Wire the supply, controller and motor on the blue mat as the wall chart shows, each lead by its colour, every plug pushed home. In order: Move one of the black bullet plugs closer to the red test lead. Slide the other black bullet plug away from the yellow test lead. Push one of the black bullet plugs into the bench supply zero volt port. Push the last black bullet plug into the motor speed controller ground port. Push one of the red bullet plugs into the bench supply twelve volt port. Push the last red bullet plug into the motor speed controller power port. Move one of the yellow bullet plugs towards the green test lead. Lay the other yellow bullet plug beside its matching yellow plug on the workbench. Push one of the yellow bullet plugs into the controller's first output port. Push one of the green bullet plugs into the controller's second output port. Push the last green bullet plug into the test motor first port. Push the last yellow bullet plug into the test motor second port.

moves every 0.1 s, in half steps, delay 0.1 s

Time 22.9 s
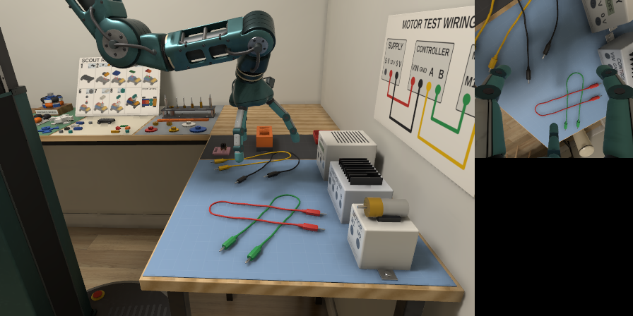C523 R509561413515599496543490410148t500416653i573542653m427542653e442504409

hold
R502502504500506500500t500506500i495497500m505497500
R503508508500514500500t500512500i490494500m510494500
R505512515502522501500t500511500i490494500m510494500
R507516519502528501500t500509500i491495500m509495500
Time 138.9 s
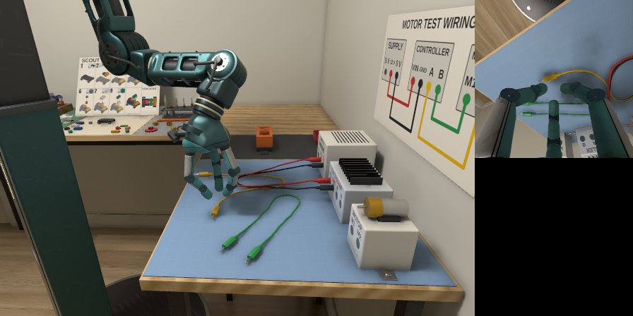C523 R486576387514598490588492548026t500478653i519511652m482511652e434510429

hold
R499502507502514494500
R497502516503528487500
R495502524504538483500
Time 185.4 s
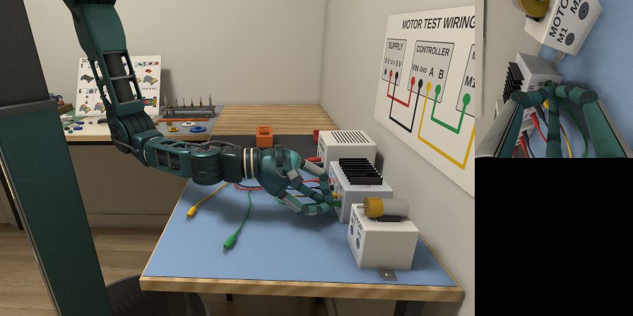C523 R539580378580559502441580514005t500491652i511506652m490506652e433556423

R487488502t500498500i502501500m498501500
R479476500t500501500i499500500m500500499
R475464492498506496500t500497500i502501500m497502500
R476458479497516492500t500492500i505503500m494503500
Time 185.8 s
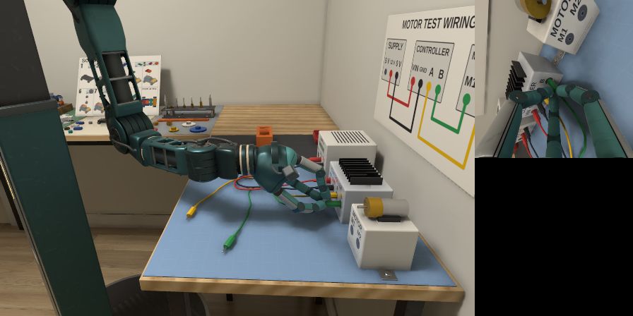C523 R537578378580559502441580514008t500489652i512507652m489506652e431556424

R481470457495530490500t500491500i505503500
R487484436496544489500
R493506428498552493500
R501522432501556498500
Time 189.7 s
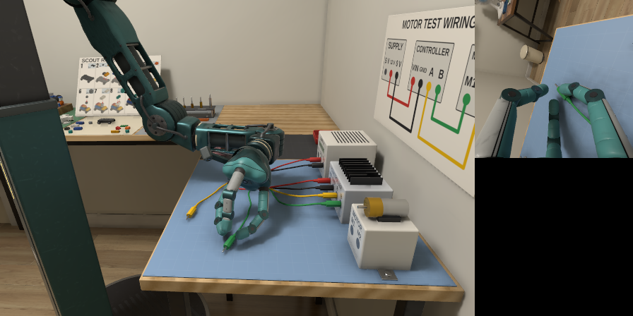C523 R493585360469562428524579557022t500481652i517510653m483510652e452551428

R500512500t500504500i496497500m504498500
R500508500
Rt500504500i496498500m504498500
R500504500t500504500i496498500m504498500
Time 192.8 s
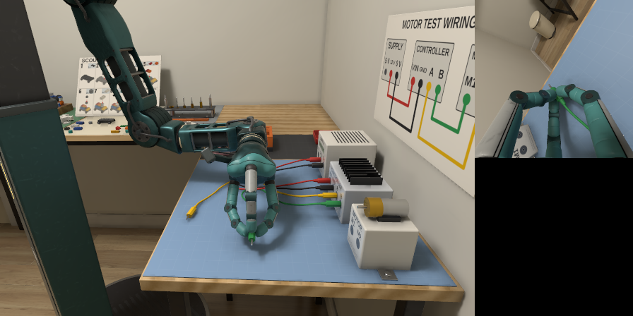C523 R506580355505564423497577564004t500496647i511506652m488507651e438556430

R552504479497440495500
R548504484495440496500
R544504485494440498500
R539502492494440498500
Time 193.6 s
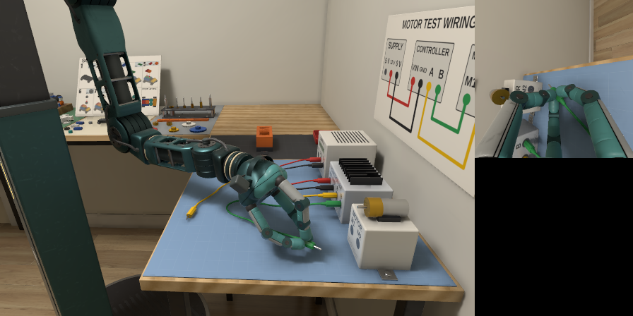C523 R524581351560559447456581540004t500496647i511506652m488507651e429557428

R507498501500484500500
R506502502500484503500
R506502502500484503500
R506500502502484501500
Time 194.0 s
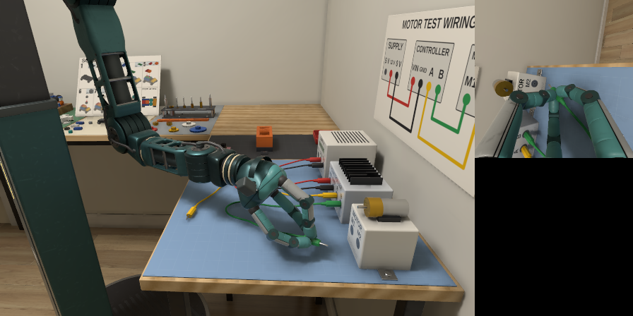C523 R526581351567559455451581532004t500496647i511506652m488507651e429557426

R510498506502472501500
R515498510500454503500
R515498513500450503500
R517496514502454504500
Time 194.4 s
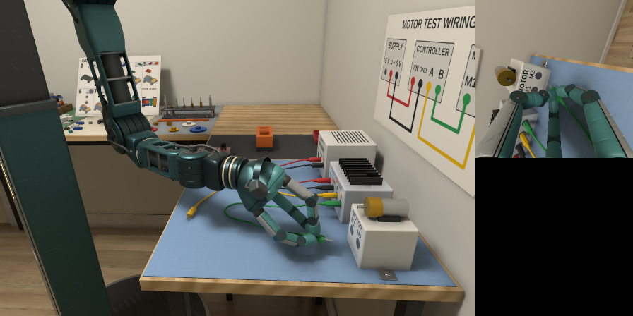C523 R529580354575560474443580519004t500496647i511506652m488507651e432555420

R518494513502464504500
R518494510502474501500
R512496508502484501500
hold
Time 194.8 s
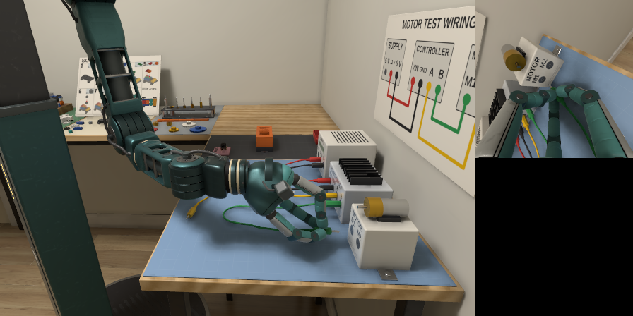C523 R533580356578562492439579506004t500496647i511506652m488507651e435553414

hold
hold
hold
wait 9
R508502499t500502499i483490490m516491490
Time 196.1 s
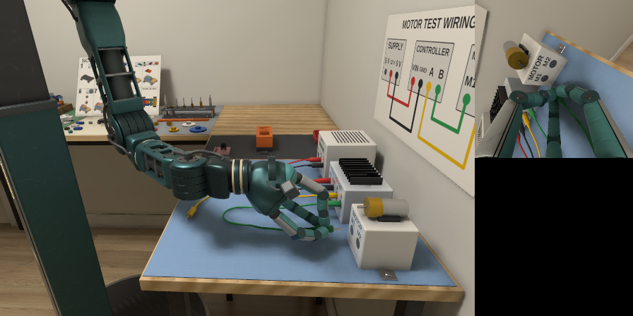C523 R533579357578562495438578504004t500496647i511506652m488507651e436553412

R518502497500502497500t500503498i482490488m518490489
R520502499m518490488
R516500500
R511500499
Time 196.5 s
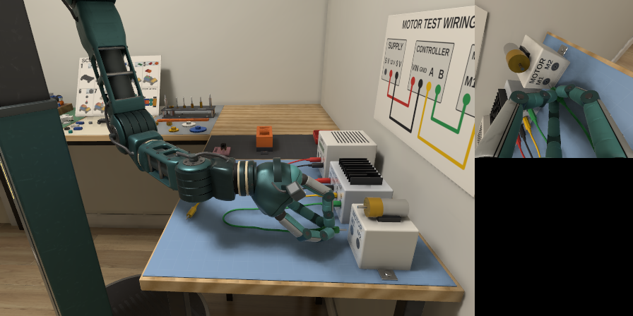C523 R536580357579561494439579505002t500498646i511506651m488507651e438552411

R511500499
R511500499
R511500499
R510498501
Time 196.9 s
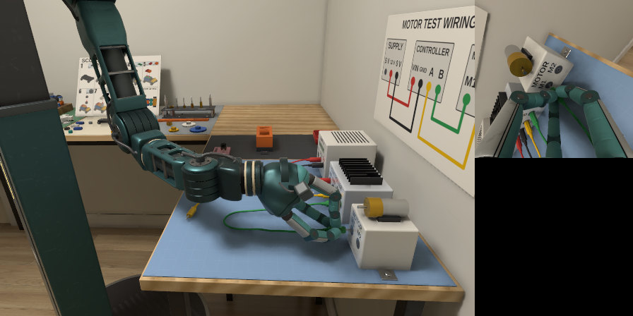C523 R539580356579561494439579505002t500498646i511506651m488507651e440551410

R510498501
R511498499
hold
R508500499
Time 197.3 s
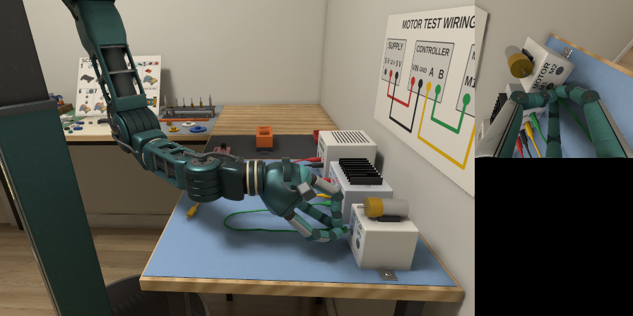C523 R540580356579561494439579505002t500498645i511506651m488507651e440551410

R506498500500500500500m518490489
hold
hold
hold
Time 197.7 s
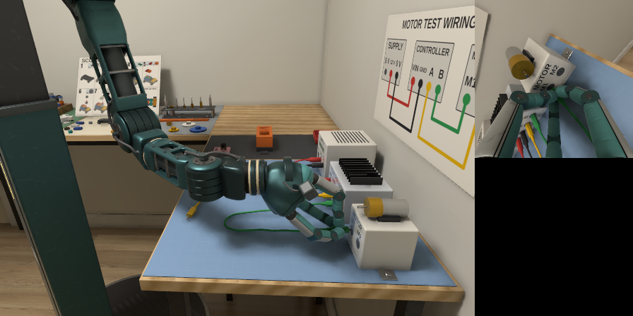C523 R540580356578562494438579505002t500498645i511506651m488507651e441551410

R503502500i490495495m509495495
R500502500t500501500i499500500m501500500
R499502502t500499500i501500500m499500500
R499500502t500498500i501501500m499501500
R494502500t500497500
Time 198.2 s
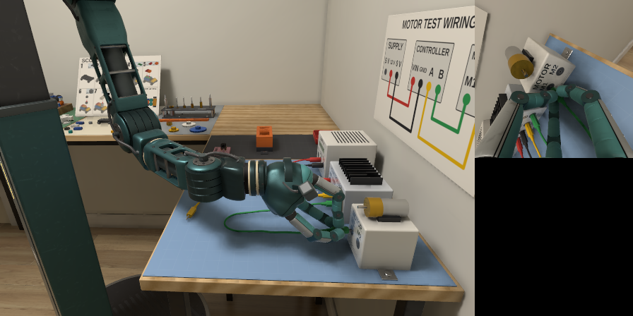C523 R540580356579562494439579505005t500498645i513507652m487508652e440551410

R489504501
R486506501500498497500i500500499
R487506502m500500499
R489506501
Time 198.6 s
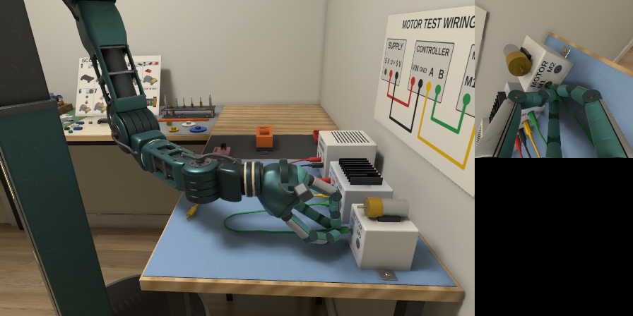C523 R538580357579561494439579504007t500495646i513508652m486508652e439551411

R489506501500500497500
Rm501499500
R497502500500500500500
R500502500t500502499
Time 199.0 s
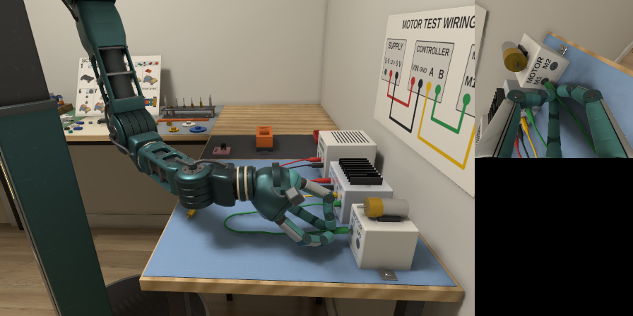C523 R536581357580559494441580504008t500494646i513508651m486508651e438552411

Rt500488506i498499501m501499501
Rm501499502
Ri498499501
Rt500496502i497498501m503498501
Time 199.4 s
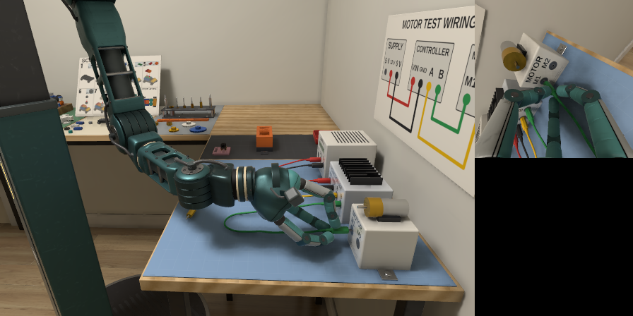C523 R536582357580560494440580504013t500483652i512507652m488507653e438552411

Rt500507497i491495495m510494494
Rt500521490i476486483m524486482
Rt500499500i499499499m501499499
Rt500511494i483490489m517490489
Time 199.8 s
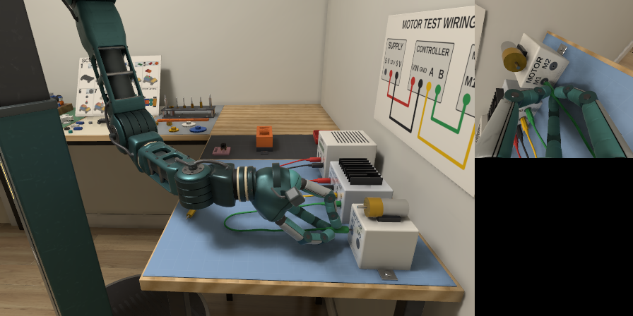C523 R536582357580560494440580504007t500485651i509505651m491505651e438552411

Rt500523485i470483474m530482474
Rt500531478i462478461m538478461
Ri463479462m537479462
Rt500528480
hold
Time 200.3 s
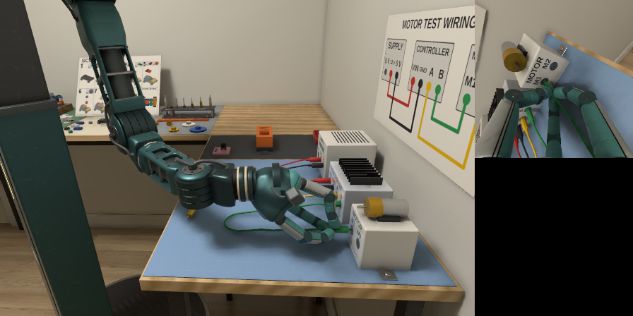C523 R536581357580559494441580504002t500489649i507504650m492504651e438552411

hold
R499500502
R499496502
R500494500
R504496501
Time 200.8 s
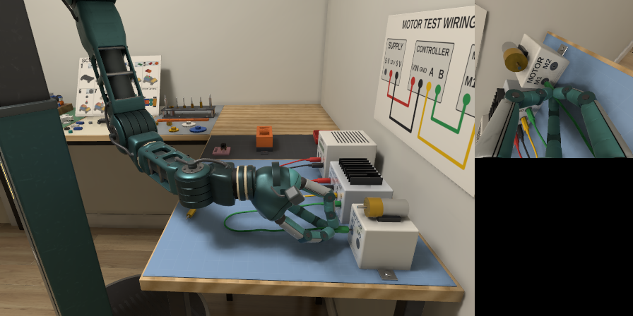C523 R536581357580560494440580505001t500490648i506504650m493504650e438552412

R508496499
R514494499
R520494499
R524494500t500524484
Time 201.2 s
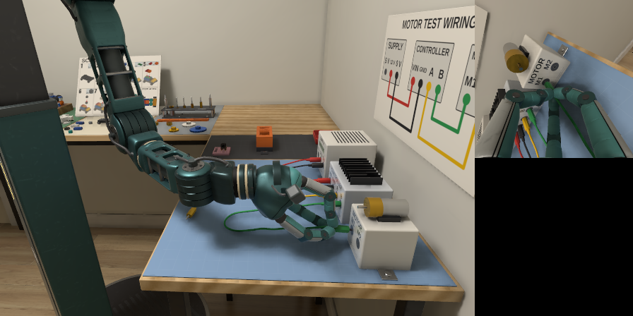C523 R536580357580560494440580505000t500492647i506504650m493504650e438552411

R528496498
R531494498
R534494498
hold
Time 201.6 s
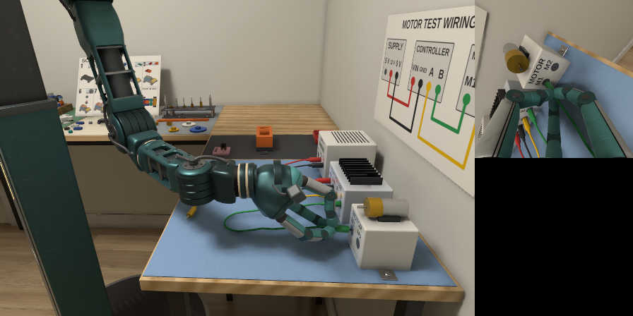C523 R536580356579561495440579505000t500492647i506504650m493504650e439551411

R531496498
R527496499
R521498500
R517500499
R516500500
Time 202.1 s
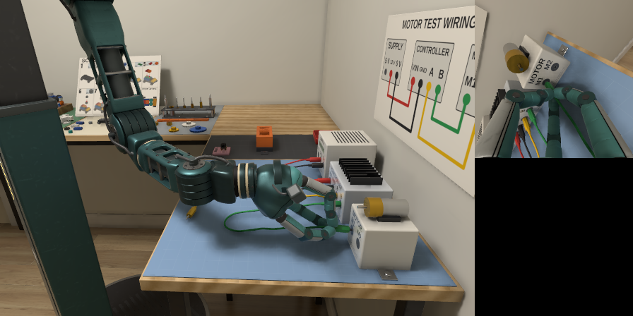C523 R536580357580560494440580505000t500492647i506504650m493504650e438552411

R516500500
hold
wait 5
R521498500
R528496501
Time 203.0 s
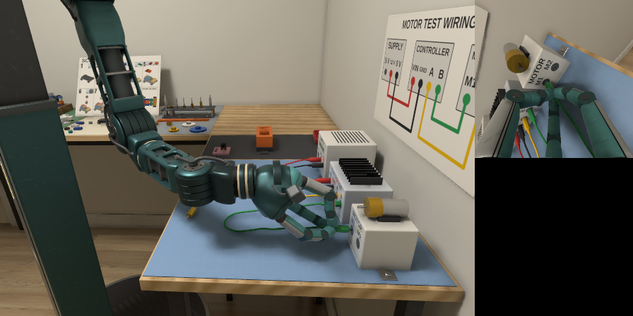C523 R536580356580560494440580505000t500492647i506504650m493504650e438552411

R533494499
R537494497
R539492497
hold
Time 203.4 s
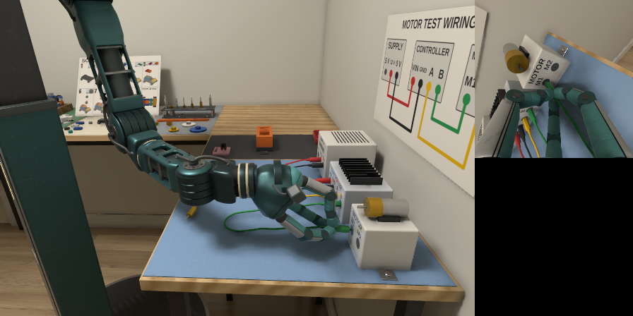C523 R536580356579561495440579505000t500492647i506504650m493504650e439551410

R539492497
hold
R535494499
R528496498
R521498500
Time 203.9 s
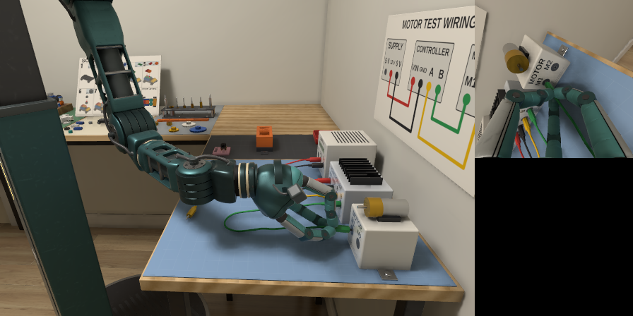C523 R536580357579561494439579505000t500492647i506504650m493504650e439551411

R516500500
R516500500
hold
hold
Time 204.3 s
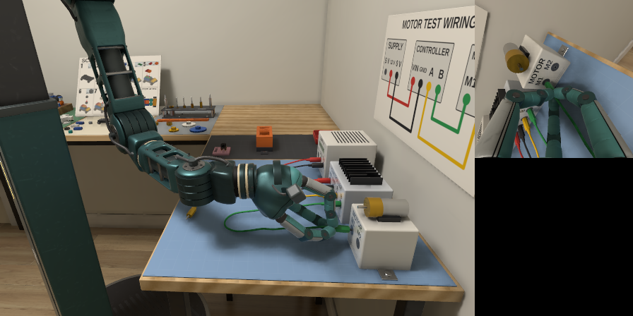C523 R536580357580560494440580505000t500492647i506504650m493504650e438552411

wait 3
R516500500
R518498500
R527496499
R535494499
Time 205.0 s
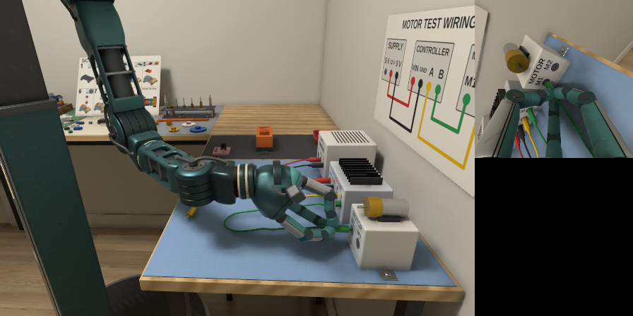C523 R536580357580560494440580505000t500492647i506504650m493504650e438552411

R539492497
R542492497
R545490497
R548490497
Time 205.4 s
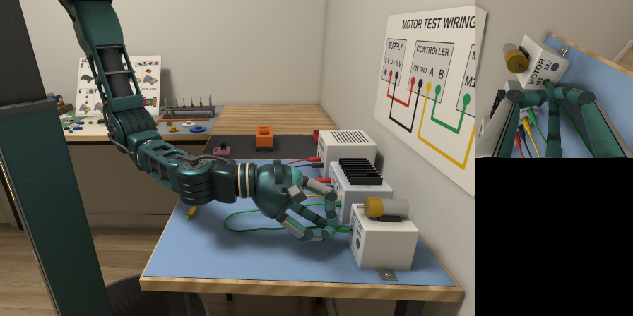C523 R536580356579561495439579505000t500492647i506504650m493504650e439551410

hold
R511508499500500503500
hold
hold
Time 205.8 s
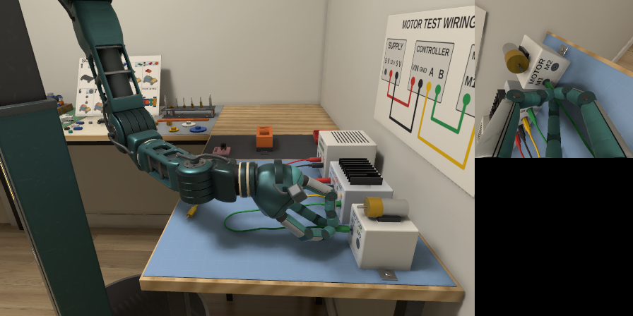C523 R536580356579561495439579505000t500494646i507504650m492505651e439551411

R511502502t500517488m538478462
hold
R511504499
hold
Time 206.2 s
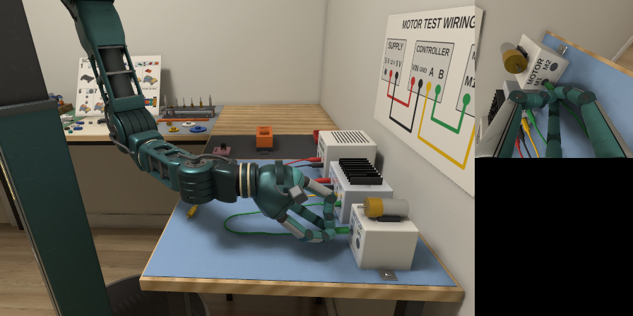C523 R536581356578562495438578505000t500497644i508504651m492505651e439551411

hold
Rt500516489i464479463m537479463
hold
hold
hold
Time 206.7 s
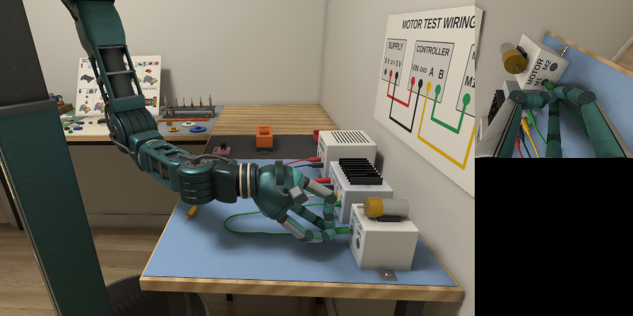C523 R536581356578562495438578505000t500497644i507504651m492505651e439551411

hold
R511504499i464479464m536479464
hold
hold
hold
hold
Rt500515490i465480465m536479465
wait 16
Rt500514490i465480466m535480466
hold
hold
hold
Rt500515490i465480465m536479465
hold
hold
Rt500513491i466480467m535480467
Rt500512492i467481469m534480469
R510502501t500504498i477487482m523486482
Rt500491505i496498496m504498496
Rt500483508i508505501m493504501
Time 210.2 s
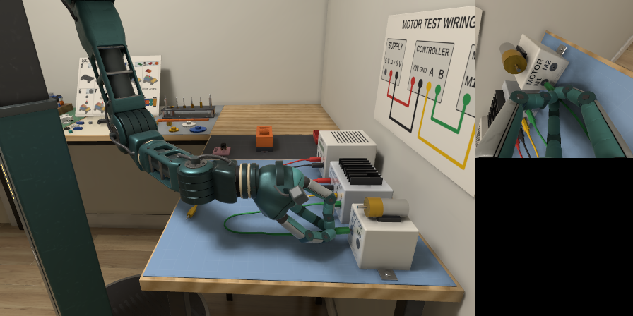C523 R536581356578562495438578505000t500498644i508505651m492505651e439551411

Rt500483508i509505501m491505501
Rt500479510i510505502m491505502
Rt500477511i504503501m495503501
Rt500474511m499501500
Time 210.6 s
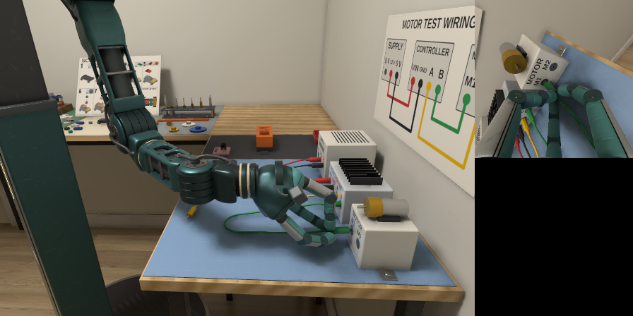C523 R536581356578562495438578506012t500496645i517510652m483510652e438552411

Rt500472511i499499500
R513504501t500469512m501499500
Rt500468511
Rt500467511
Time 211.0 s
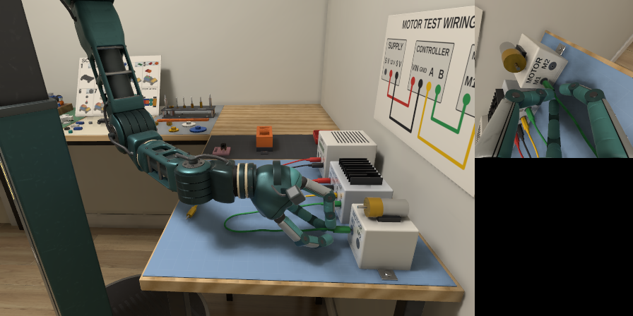C523 R535581357578562495438578506017t500489648i517510652m483510652e438552411

R518500500498500499500t500469509
R518498500498500496500t500468510
R520498501498498493500t500483507i497498500m503498500
Rt500491504i496498500m504498500
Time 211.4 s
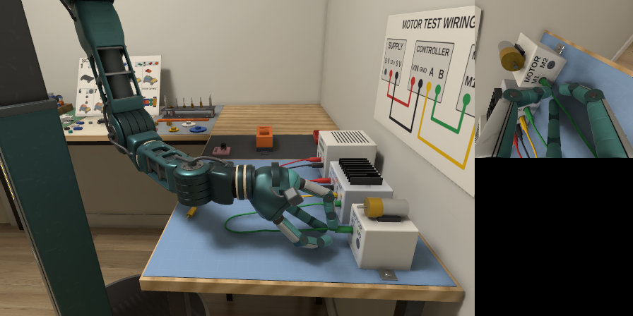C523 R535582357579561494439579505018t500486649i516509652m483510652e438552411

Rt500493504i496497500m504498500
Rt500492504i496497500m504497500
Rt500491505i499499499m501499499
Rt500495503i494496496m506496496
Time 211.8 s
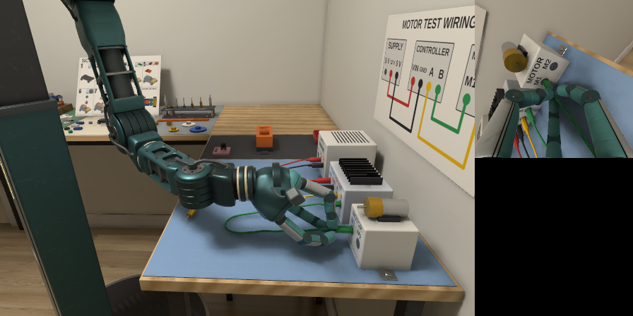C523 R536581357580560494441580505007t500492647i512507653m488507653e438552411

R510502501500500500500
R510502501t500495504i495497498m506497498
Rt500495504i495497498m506497498
Rt500496503i494497497m506496497
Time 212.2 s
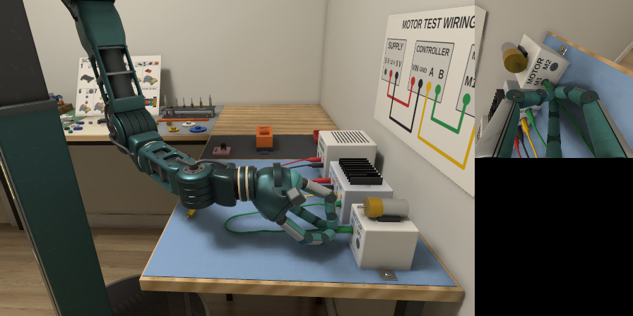C523 R536581357580560494441580505002t500493646i509505650m490506651e438552411

Rt500497503i493496497m508496496
Rt500498502i492495496m509495495
Rt500499502i491495495m510494495
Rt500500501i490494494m511494494
Rt500501501i489493493m512493493
R510500501t500502500i487493492m513492492
R513500501i486492491m515492491
Rt500503499i485491491m516491490
Rt500504499i484491490
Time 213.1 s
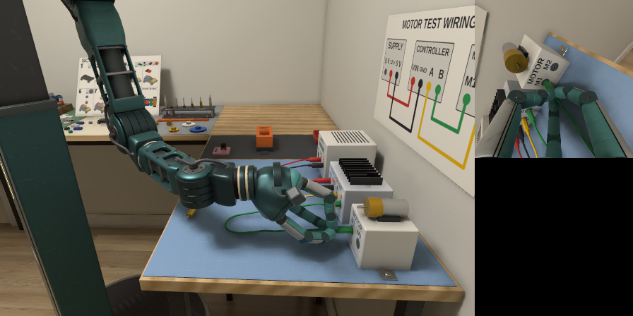C523 R536581356580559494441580505000t500495647i508504651m491505651e438552411

Rt500504498i483490489m518490488
Rt500505498i482490488m519489488
Rt500506497i481489487m520489487
R516502500t500507497i480489486m521488486
R520500501t500508496i480488485m522488485
R526500501i479488484m522487484
R528500501t500508496i478487484m524486483
R528502501t500506497i477487483m525486482
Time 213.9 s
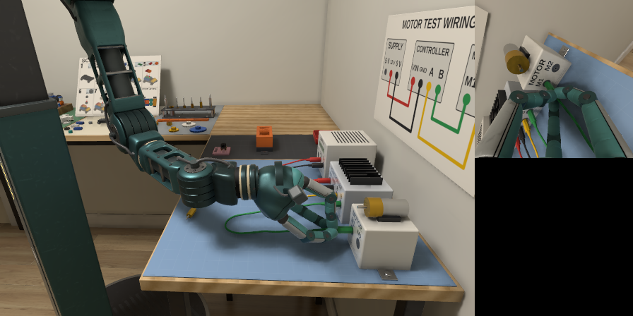C523 R537580356580559494441580505000t500498645i508504650m491505651e439551410

R531502501i476486482m526485481
Rt500507496i475485481m526485480
R528502501i474485480m527484479
R523504501t500508495i473484478m528484478
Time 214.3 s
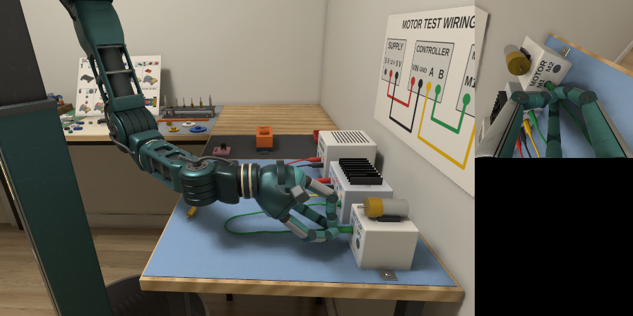C523 R538580356580560494440580505000t500499645i508505651m491505651e440551410

R520504501i472484477m529483477
R517506502t500509494
R514506502
hold
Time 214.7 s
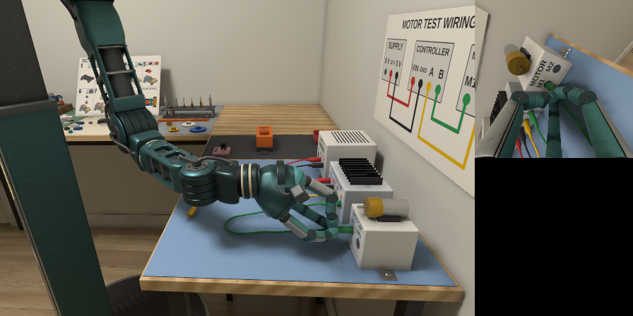C523 R537580356580560494440580505000t500499645i508504651m491505651e439551411

R514506502i472484478
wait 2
R513506501t500508495i474485479m527484479
R510506501t500501500i483490488m518490488
R509506502t500490505i498499498m503498498
R507502501t500484507i507504501m494504501
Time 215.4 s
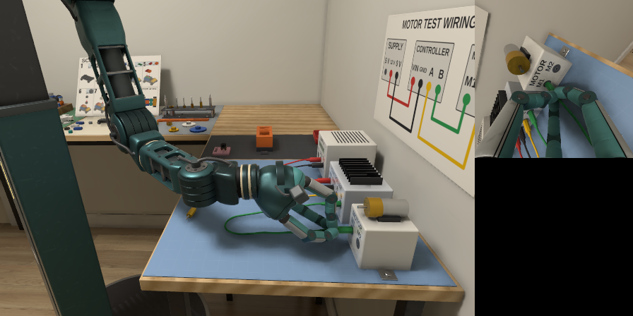C523 R537581356580560494441580505000t500499645i508505651m491505651e439551411

R499492502t500482508i508505502m493504501
R489478504498500499500t500480509i508504503m494504502
R489470504498508496500t500479508i506503502m495503501
R486474507500518494500t500495501i503502500
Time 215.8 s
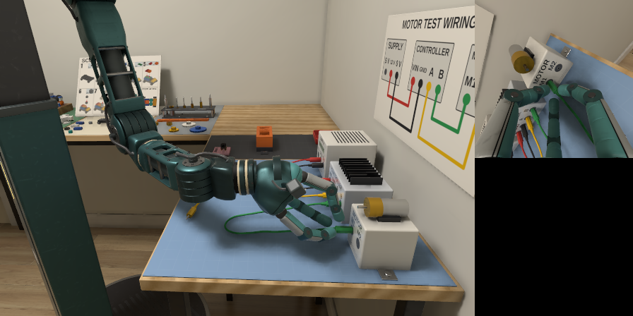C523 R536578357580559493441581505020t500481653i516509653m485509652e438552412

R484476512498530490500t500501499i501501500m499501500
R483482517498542487500
R479492524499548489500
R475500529502548491500
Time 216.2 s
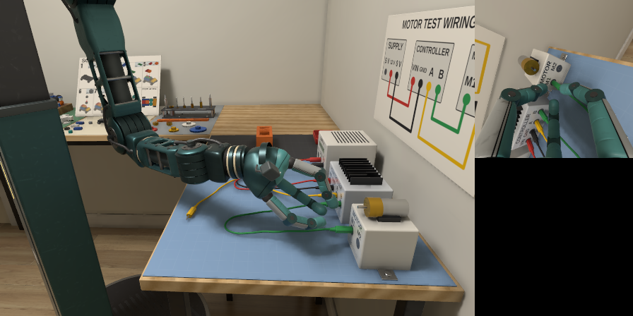C523 R532573359580553472450585518024t500479653i518510653m483510653e431556422

R476506524503536497500t500501500
R481514518506524502500
R485514514506518505500
R488508511504518501500
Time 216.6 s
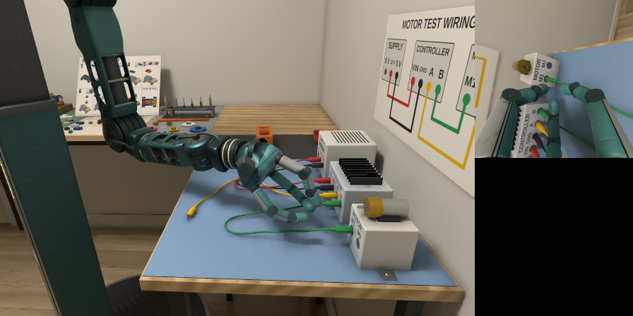C523 R527575364570554454457584533023t500480653i517510653m483510653e424558432

R488504511503518500500
R481506518504524501500
R468510528508536507500
R458508533512546510500
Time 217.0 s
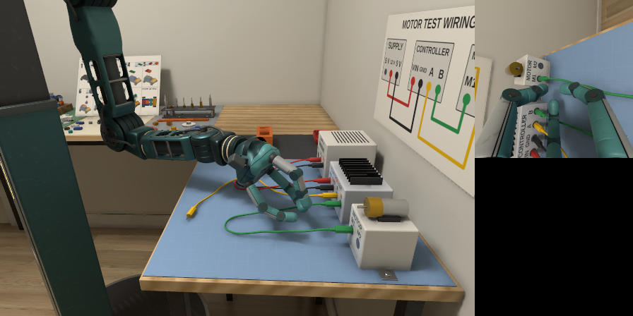C523 R523577367562557446462582542023t500480653i517510653m483510653e422559434

R453502533514548512500
R449492535512548510500
R444486534511550509500
R439484534506550508500
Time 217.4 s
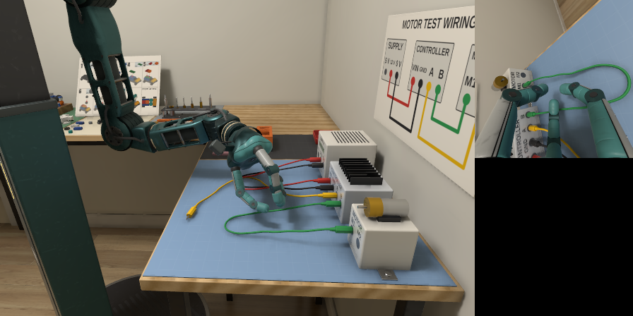C523 R512576374536566434475575561023t500480653i517510653m483510653e422559436

R435488536502550507500
R433490537498552506500
R435492539492550506500
R440492535490546505500
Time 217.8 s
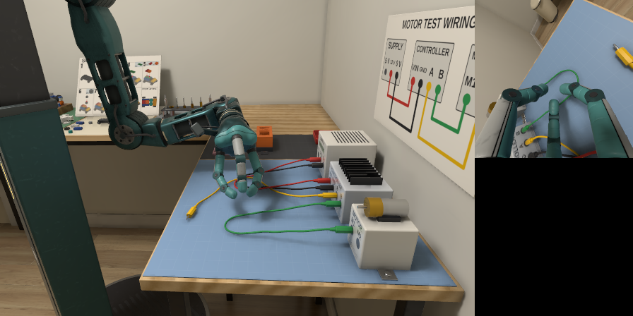C523 R494574383503566425498575566023t500480653i517510653m483510653e427558437

R448490529490540502500
R458490524493534502500
R469492518494526500500
R482496511496516502500
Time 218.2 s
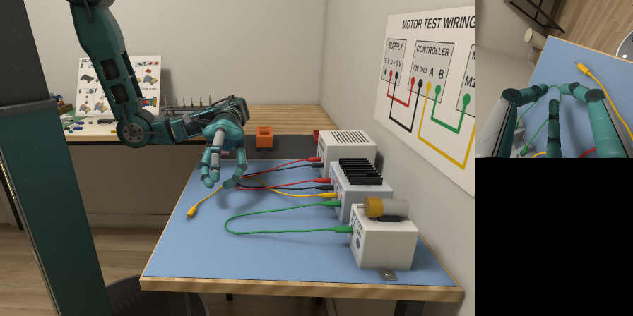C523 R484572389484562423514579560023t500480653i517510653m483510653e431558439

R492500503
hold
hold
hold
hold
